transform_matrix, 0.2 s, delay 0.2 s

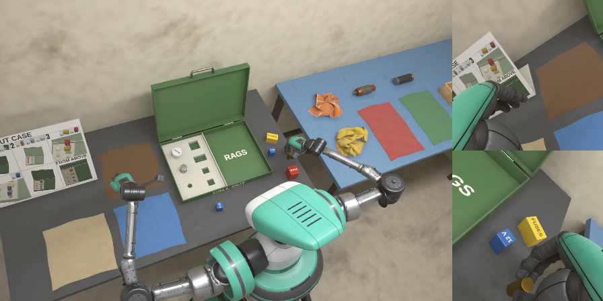R 411 -407 73, 0 1 -100, 100 -4 0, 12, tips 16 32 124, 24 58 126, 6 60 126, -10 42 58, -21 41 53. L 481 363 284, 0 -1 -100, -100 0 0, 96, tips 15 12 123, 21 -106 124, 4 -106 125, -13 -107 122, -28 -104 102. Base. Camera -191 549 1637, 41 -37 -83, -53 -84 12
right matrix: 0.041 0.999 -0.001 0.411 0.999 -0.041 0.008 -0.407 0.008 -0.001 -1.000 0.073; gripper: 0.012; thumb: 0.016 0.032 0.124; index: 0.024 0.058 0.126; middle: 0.006 0.060 0.126; ring: -0.010 0.042 0.058; little: -0.021 0.041 0.053
left matrix: 0.000 -1.000 0.000 0.481 -1.000 0.000 -0.010 0.363 0.010 0.000 -1.000 0.284; gripper: 0.096; thumb: 0.015 0.012 0.123; index: 0.021 -0.106 0.124; middle: 0.004 -0.106 0.125; ring: -0.013 -0.107 0.122; little: -0.028 -0.104 0.102
base: 0.000 0.000 0.000

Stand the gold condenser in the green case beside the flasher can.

right matrix: 0.041 0.999 -0.002 0.421 0.999 -0.041 0.008 -0.369 0.008 -0.003 -1.000 0.107; gripper: 0.000; thumb: 0.016 0.039 0.122; index: 0.023 0.056 0.125; middle: 0.006 0.056 0.124; little: -0.021 0.040 0.053
